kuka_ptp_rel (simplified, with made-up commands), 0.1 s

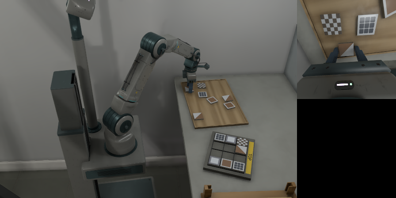R joints -33 32 6 94 -4 54 46, 483 330 25, 0 0 -100, -9 -100 0, 54. Torso joints 390. Base. Camera 82 -1134 1096, 9 79 -61, 99 -13 -3

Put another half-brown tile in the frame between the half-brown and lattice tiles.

GRIP(42.2)
